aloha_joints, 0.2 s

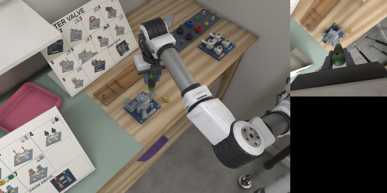R joints -85 112 77 99 65 96 9, 656 238 227, 2 -2 -100, -47 -88 1, 31. Torso joints 614. Base. Camera 299 631 931, 38 -39 -84, -71 -70 0
[-1.480, 1.960, 1.352, 1.736, 1.138, 1.679, 0.155, 0.29, 0.614, 0.000, 0.000, 0.000]

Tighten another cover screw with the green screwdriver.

[-1.484, 1.967, 1.353, 1.754, 1.145, 1.668, -0.379, 0.20, 0.615, 0.000, 0.000, 0.000]
